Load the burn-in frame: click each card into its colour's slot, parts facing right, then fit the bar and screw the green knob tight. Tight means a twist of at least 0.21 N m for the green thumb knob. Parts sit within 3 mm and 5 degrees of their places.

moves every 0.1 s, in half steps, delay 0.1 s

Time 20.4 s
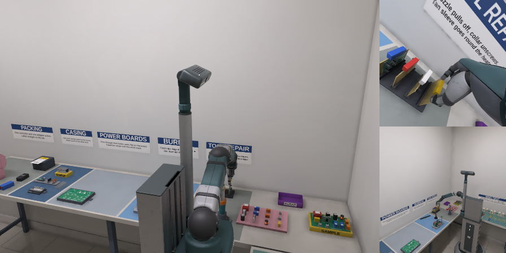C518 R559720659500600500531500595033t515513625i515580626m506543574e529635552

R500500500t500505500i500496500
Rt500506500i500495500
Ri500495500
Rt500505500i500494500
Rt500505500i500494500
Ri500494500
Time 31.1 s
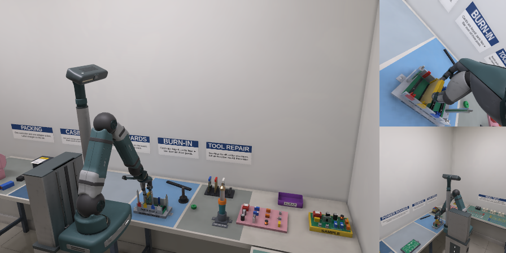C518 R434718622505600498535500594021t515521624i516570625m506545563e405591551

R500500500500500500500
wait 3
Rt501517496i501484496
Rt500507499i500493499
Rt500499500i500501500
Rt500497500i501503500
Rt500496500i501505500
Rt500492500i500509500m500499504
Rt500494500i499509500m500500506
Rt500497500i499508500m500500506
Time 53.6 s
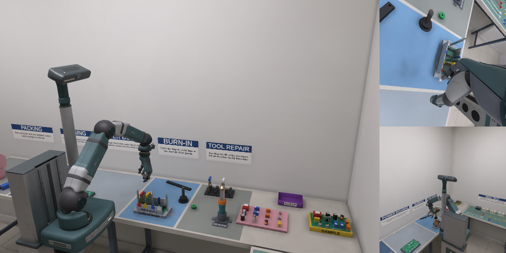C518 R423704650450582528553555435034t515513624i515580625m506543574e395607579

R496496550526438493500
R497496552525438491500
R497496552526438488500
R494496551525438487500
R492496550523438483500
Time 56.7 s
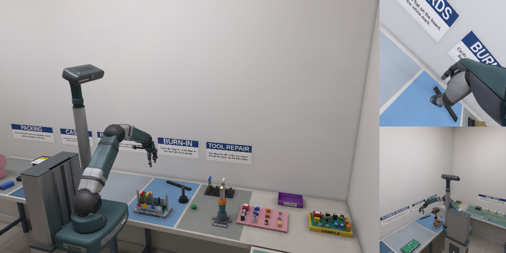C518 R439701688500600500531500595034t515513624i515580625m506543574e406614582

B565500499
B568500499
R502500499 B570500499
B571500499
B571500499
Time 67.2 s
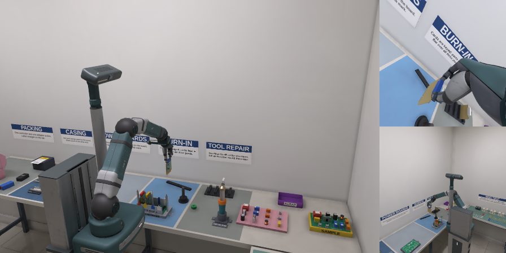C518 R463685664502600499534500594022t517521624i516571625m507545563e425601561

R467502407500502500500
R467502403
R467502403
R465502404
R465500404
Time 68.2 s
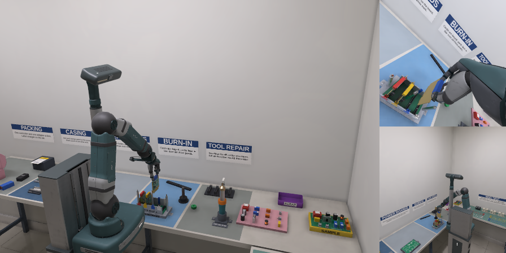C518 R446692618503600501536498593022t517521624i516571625m507545563e411585526

R500544500
R501528502498500501500
R499512498
hold
R500500500
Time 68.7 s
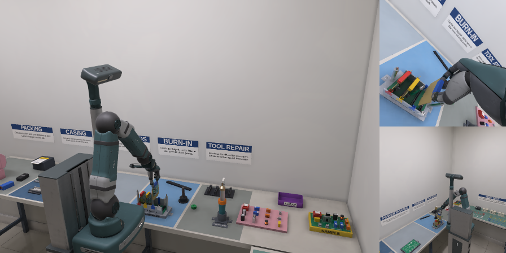C518 R446700618502600500536500593022t516521624i516571625m507545563e414586531

hold
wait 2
R499516498500498500500
R497532499501498497500
R497538499
R500534500
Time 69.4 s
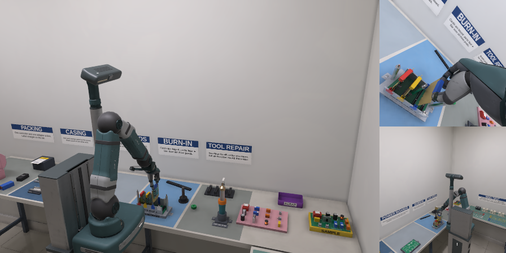C518 R446704618503600500535499594022t516521624i516571625m507545563e415586534

R499528498
R500518500
R500508500
hold
hold
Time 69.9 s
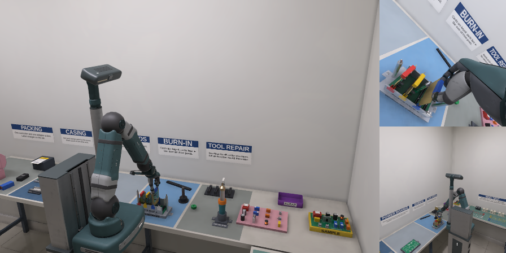C518 R446709618503600500535499594022t516521624i516571625m507545563e417588539

hold
R500520500
R500540500
R502546499
R502542499
R500534500t502518496
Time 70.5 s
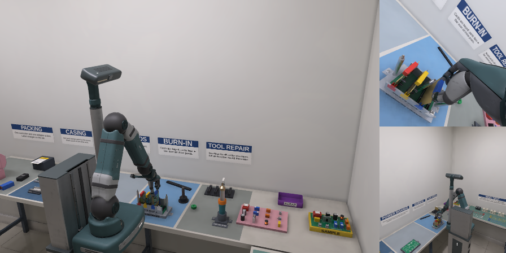C518 R446715618503600500535499594021t516521624i516570625m507545563e419590544

R499528498
R500522500
R500518500t501519496
R500510500
R500504500
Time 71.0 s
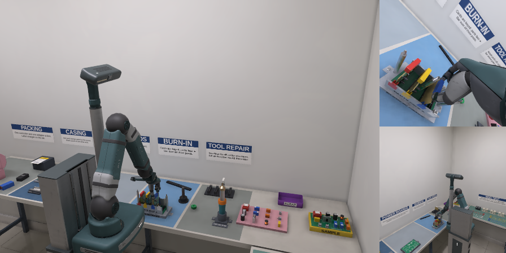C518 R446718618503600500535499594022t516521624i516570625m507545563e420591547

hold
R500504500
hold
hold
R500500500500500500500
hold
hold
hold
R500500500
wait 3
Rt500513497i501488497
Rt500504499i500496499
Rt500499500i500501500
Rt500497500i500503500
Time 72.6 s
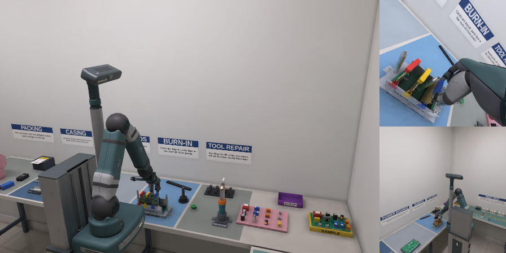C518 R446718618503600500535499594023t516520624i516571625m507545563e420591546

Rt500495500i500506500m500500501
Rt500492500i500510500m500499505
Rt500495500i500507500m500498507
Rt500498500m500498508
R500494500m500500506
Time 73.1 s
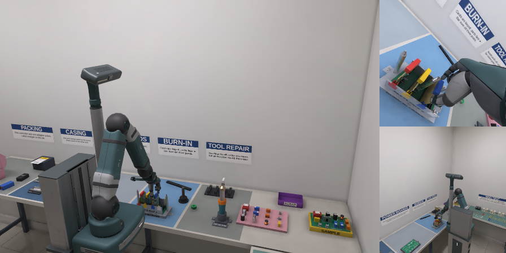C518 R446718618503600500535499594034t516513624i516580625m507544569e420591546

R500476500
R502454506m500500502
R506440532500498500500
R509440563500496500500
R513460591498496501500
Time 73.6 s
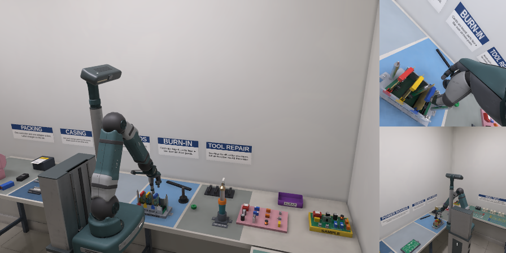C518 R447708622503600500534499594034t516513624i516580625m507543574e417589541

R516480608499496503500
R519492616
R517492617501498502500
R515492616
R516492615503498501500
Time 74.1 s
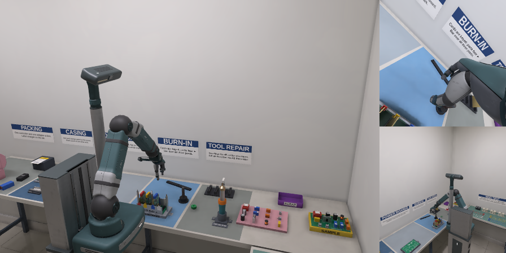C518 R451703651501600499532501595034t516513624i516580625m507543574e421596555

R517492612503498501500
R515492606
R513494591
R510496572503500501500
R507496548
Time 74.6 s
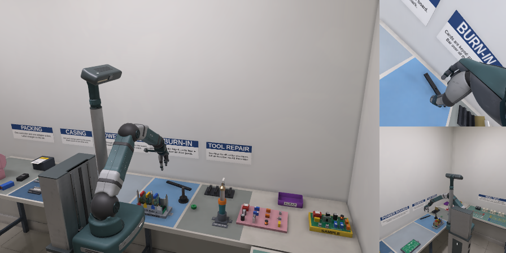C518 R455701678500600499530501595034t516513624i516580625m507543574e425610572

R503496527
R502498511
R501500502500500500500
R500500500
hold
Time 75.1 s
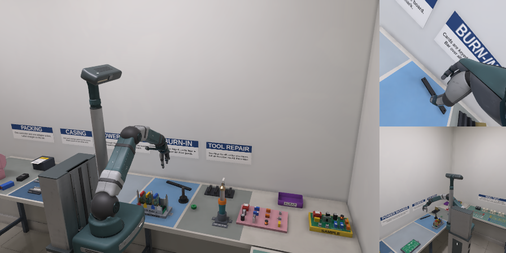C518 R456701683500600500530500595034t516513624i516580625m507543574e426615577

B501500500
B506500500
B515500500
B526500500
B537500499
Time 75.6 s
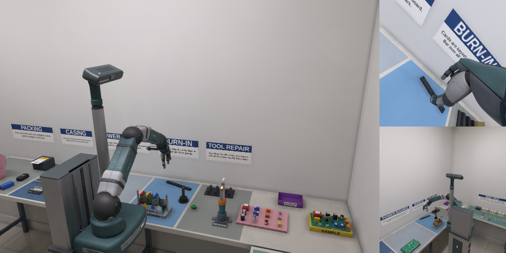C518 R460701682500600500530500595034t516513624i516580625m507543574e429615576

B546500499
B554500499
B560500500
B564500499
B568500499
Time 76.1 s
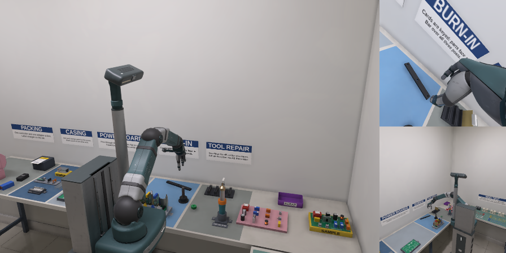C518 R486701672500600500531500595034t516513624i516580625m507543574e452615567

B570500499
B569500499
B567500499
B563500499
B559500499
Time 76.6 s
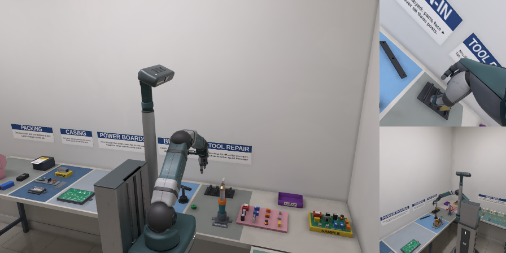C518 R520701659500600500531500595034t516513624i516580625m507543574e486615554

B552500499
B544500499
B535500499
B526500500
B515500500
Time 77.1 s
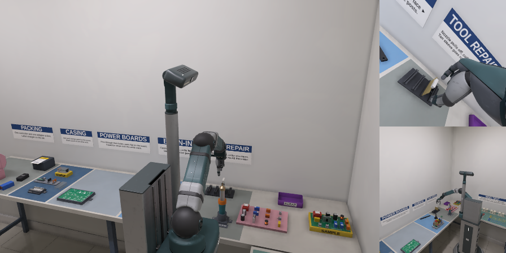C518 R543701650500600500531500595034t516513624i516580625m507543574e511615545

hold
hold
hold
hold
R505508516
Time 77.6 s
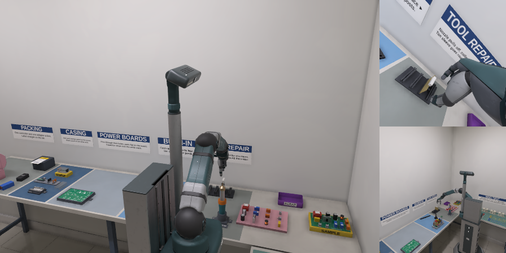C518 R545701650500600500531500595034t516513624i516580625m507543574e514615543

R510518534
R515532550
R520538554
R515544543
R509544525
